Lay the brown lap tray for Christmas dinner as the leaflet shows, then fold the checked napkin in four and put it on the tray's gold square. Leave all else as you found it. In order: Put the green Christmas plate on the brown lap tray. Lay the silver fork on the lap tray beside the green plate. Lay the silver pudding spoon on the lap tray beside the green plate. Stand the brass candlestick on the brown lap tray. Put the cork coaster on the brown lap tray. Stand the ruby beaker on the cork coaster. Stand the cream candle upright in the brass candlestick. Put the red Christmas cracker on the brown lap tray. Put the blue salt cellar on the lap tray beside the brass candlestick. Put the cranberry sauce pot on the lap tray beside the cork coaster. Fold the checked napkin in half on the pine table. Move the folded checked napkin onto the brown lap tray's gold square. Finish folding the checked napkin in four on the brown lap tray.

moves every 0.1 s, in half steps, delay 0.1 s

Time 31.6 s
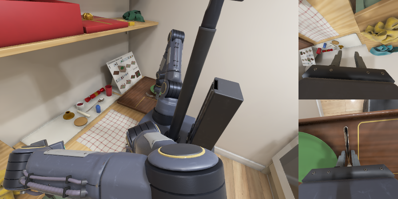C536 R539676501500600500459500409018e550542482 L425617320461572558417500444040e518546268

hold
R496468498500500500508
R488442495500504500500
R456450483502516499500
R421474470500528497500e459482477
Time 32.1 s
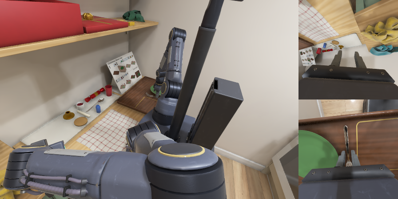C536 R538670500500600500458500409018e551538477 L425617320461572558417500444040e518546268

R403488465500534497500
R403492465500536497500
R402494463502536499500
R403494465502536499500
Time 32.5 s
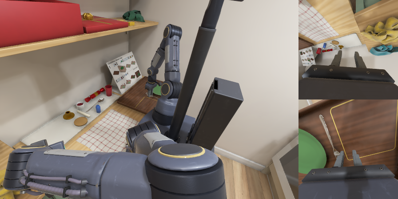C536 R519666494502600500438502421026e539535473 L425617320461572558417500444040e518546268

R403494465500536497500
R403494465500536497500
R402494463502536499500
R405494464502536499500
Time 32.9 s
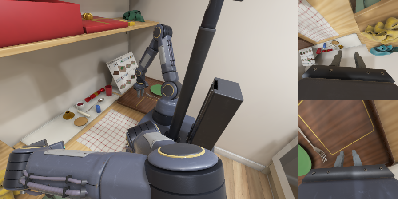C536 R498665486505600500420504440026e524536468 L425617320461572558417500444040e518546268

R406494465500536497500
R403494465500536497500
R403494465502534499500
R403494465502534499500
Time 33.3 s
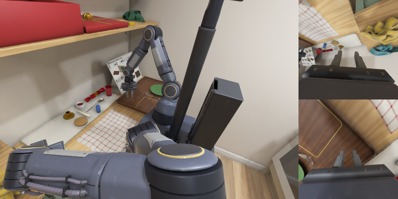C536 R477664479507600500407507464026e510539462 L425617320461572558417500444040e518546268

R406494465502536499500
R406494465502536499500
R405494464500534500500
R405494464500534500500
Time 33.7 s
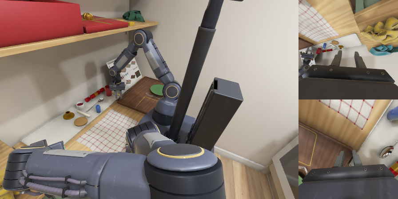C536 R455663471509600499401509490026e496544454 L425617320461572558417500444040e518546268

R403494465500536497500
R404494466500534497500
R403494465502534499500
R406492465502534499500
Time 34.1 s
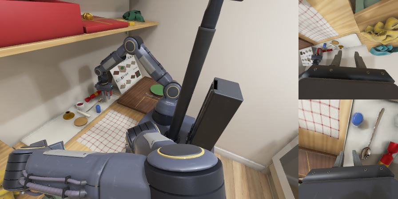C536 R434662463511599497402511516026e485552447 L425618320461572558417500444040e518546268

R411494468502532499500
R421494473502528499500
R454496484500518500500
R485498495
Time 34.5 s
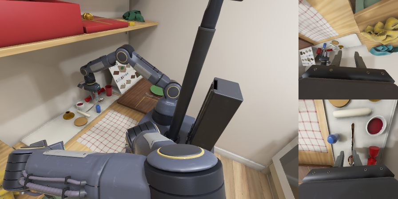C536 R415661456512599495409513539026e475565441 L425618320461572558417500444040e518546268

hold
hold
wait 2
R504498502
R505498503
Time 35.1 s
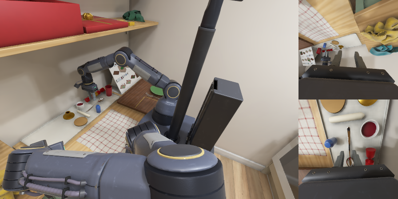C536 R413661456511599495410512541026e474567440 L425618320461572558417500444040e518546268

hold
hold
hold
R503522500500502500500
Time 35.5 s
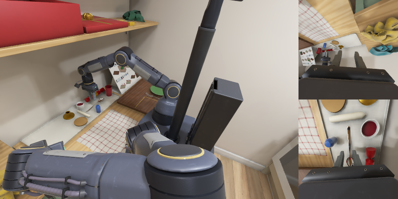C536 R413660456511599495410512541026e474566440 L425618320461572558417500444040e518546268

R503544500500506500500
R501554502500506500500
R501550502501504502500
R503544500
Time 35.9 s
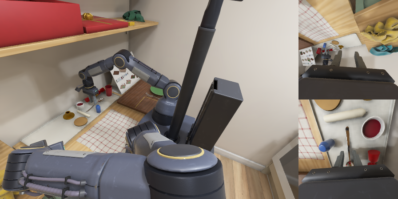C536 R413670456511599495411513544026e472571441 L425618320461572558417500444040e518546268

R503534500
R501520502
hold
hold
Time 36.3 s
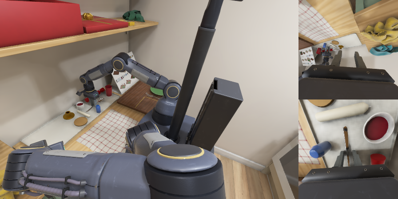C536 R413676456511599495411512545026e470575441 L425618320461572558417500444040e518546268

hold
R503498500500500500474
hold
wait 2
R501498502
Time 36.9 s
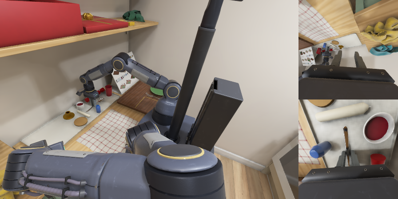C536 R413676456511599495411512545009e470575441 L425618320461572558417500444040e518546268

hold
hold
hold
R504464502
R510432502500498500500
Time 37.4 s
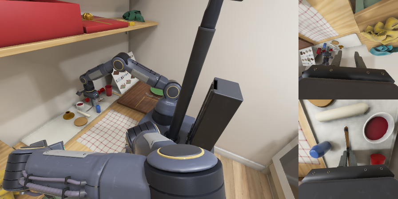C536 R413675456511599495411512545007e470575441 L425618320461572558417500444040e518546268

R538420510500492500500
R570432519500484500500
R588440524500480500500
R597446527499478498500
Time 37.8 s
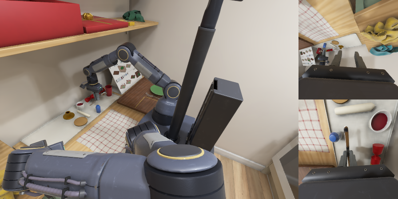C536 R423660458511599496408511537007e477560441 L425618320461572558417500444040e518546268

R597454529499476498500
R600458535500474500500
R599466541502474499500
R600472548500474497500
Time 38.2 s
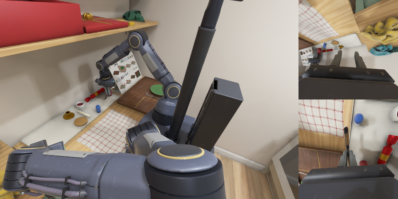C536 R444650465511599498403511520007e492544445 L425618320461572558417500444040e518546268

R595482555499474498500
R596490562500474500500
R592500566500474500500
R587506570500472500500
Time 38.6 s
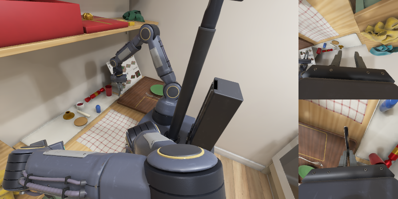C536 R464647477511599500401511501007e507535452 L425617320461572558417500444040e518546268

R586508571502472499500
R585510570502474499500
R584510572500474500500
R586510574500472500500
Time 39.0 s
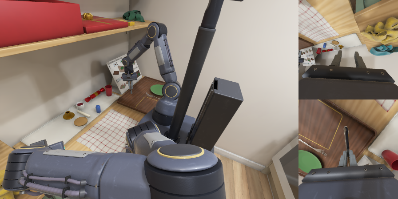C536 R482650492512599502403512480007e517533459 L425617320461572558417500444040e518546268

R586510571500472500500
R586510571502472499500
R583510571502474499500
R583510571501474502500
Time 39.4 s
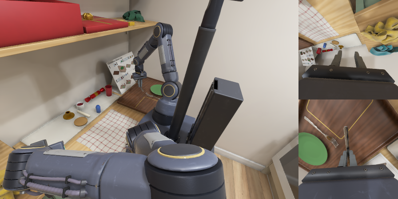C536 R501652508511599504409512461007e526534466 L425617320461572558417500444040e518546268

R584510572501472502500
R587510573500472500500
R583510571502474499500
R583512571502472499500
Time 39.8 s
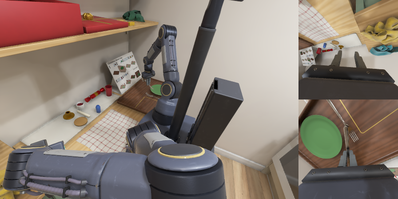C536 R519654523510599506418512443007e534536473 L425617320461572558417500444040e518546268

R582510569500472500500
R585510570500472500500
R585510570500474500500
R583510571501474502500
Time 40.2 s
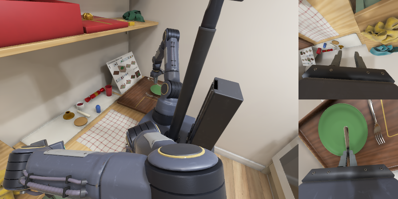C536 R537657539508599508432512428007e541541480 L425617320461572558417500444040e518546268

R583510571503472500500
R585510570502472499500
R586510571500472500500
R580514568500474500500
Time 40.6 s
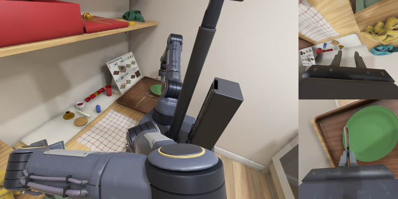C536 R555660554506599509448511416007e550549488 L425617320461572558417500444040e518546268

R559524549503480500500
R538534531503486500500
R516524512
R505508503
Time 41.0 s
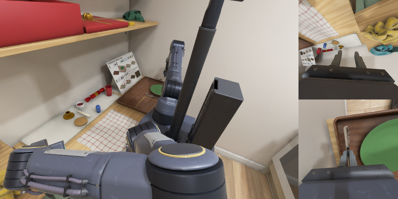C536 R566666564505599511459512409007e558559494 L425617320461572558417500444040e518546268

hold
hold
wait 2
R499498496
hold
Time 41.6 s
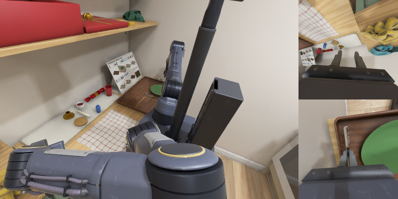C536 R566666564505599511459512409007e558560495 L425617320461572558417500444040e518546268

R497498497
R499498498
hold
hold
R502516499
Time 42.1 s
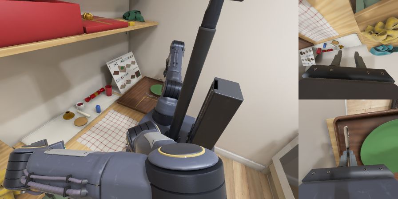C536 R566666563505599511459512409007e558560495 L425617320461572558417500444040e518546268

R503532500
R503538500
R500530500
R499522498
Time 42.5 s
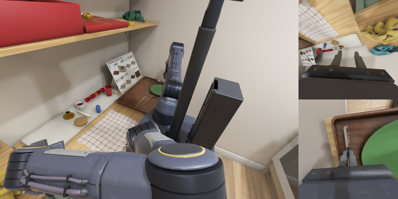C536 R566671564505599511459512409007e558564497 L425617320461572558417500444040e518546268

R499516498
hold
R502500499
hold
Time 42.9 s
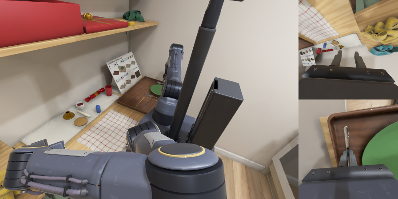C536 R566675564505599511459512409007e558566498 L425617320461572558417500444040e518546268

hold
R500498500500500500511
hold
hold
R500498497
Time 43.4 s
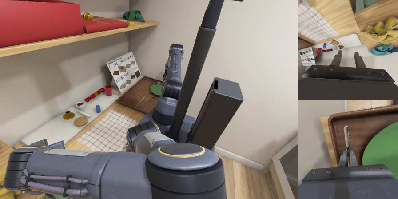C536 R566675564505599511459512409016e558566498 L425617320461572558417500444040e518546268

hold
hold
hold
R495466494
R484438488500498500500
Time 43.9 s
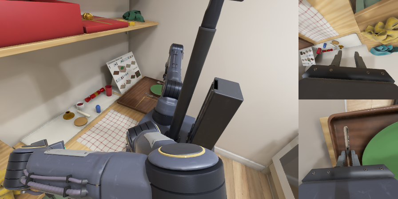C536 R566675563505599511459512409018e558566498 L425617320461572558417500444040e518546268

R454446466498496501500
R426476442498494501500
R411492432498494501500
R410494430500494503500
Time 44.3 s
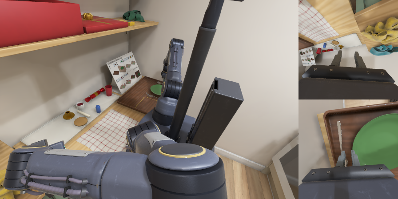C536 R557666557504599511462511408018e554556492 L425617320461572558417500444040e518546268

R410494430498494504500
R410494430497494503500
R410494433497494503500
R410494433498494504500
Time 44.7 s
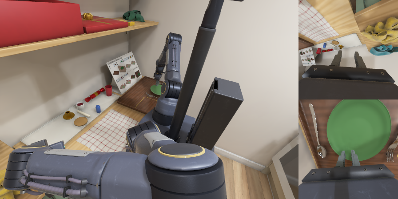C536 R537665542502599510466510407018e547547486 L425617320461572558417500444040e518546268

R411494432498494504500
R411494432500494503500
R410496430498494501500
R408496431497494503500
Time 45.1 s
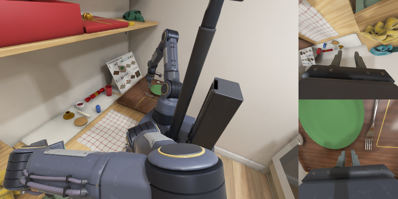C536 R518664527499600509469509405018e539542481 L425617320461572558417500444040e518546268

R412496433498494504500
R412494433498494504500
R412494433498494504500
R411494432497494503500
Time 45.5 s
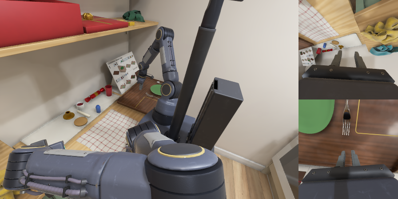C536 R498663513496600508474507404018e529540476 L425617320461572558417500444040e518546268

R413496430498494501500
R410494430500494503500
R412494433498494504500
R411494432498492504500e459506480
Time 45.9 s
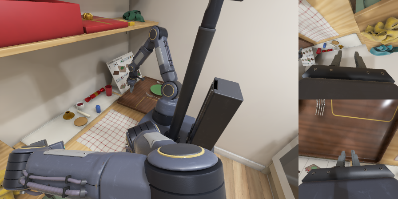C536 R478662498495600507478506403018e519539470 L425617320461572558417500444040e518546268

R411496432498492504500e455510478
R414494435498494504500
R410494433498494504500
R410494430498494504500
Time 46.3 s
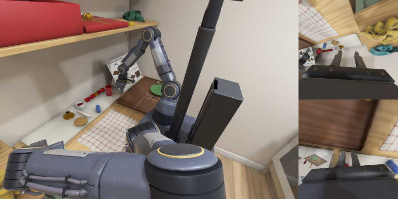C536 R459661484492599506483504402018e509541465 L425617320461572558417500444040e518546268

R411494432498494504500
R411494432498494504500
R412494433500494503500
R411494432500494503500
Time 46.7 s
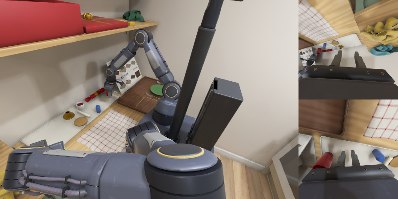C536 R439660469489599504487503401018e498544457 L425617320461572558417500444040e518546268

R410494430498494504500
R412494433497494503500
R412494433498494504500
R414494435498494504500
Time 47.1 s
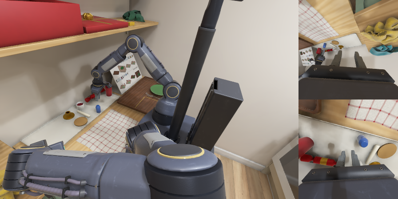C536 R419659454488599503491502400018e487551449 L425617320461572558417500444040e518546268

R411494432498492504500
R414494435498494504500
R411494432498494504500
R411494434498494504500
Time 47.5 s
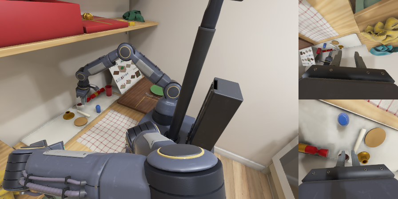C536 R400658439485599501496501400018e477561441 L425618320461572558417500444040e518546268

R419494441498494504500
R427494447500494503500
R450494464500496503500
R478496484
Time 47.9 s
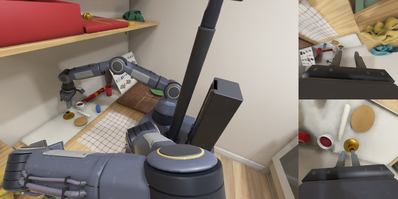C536 R382658426484599500501500400018e467579430 L425618320461572558417500444040e518546268

hold
hold
hold
R501498502
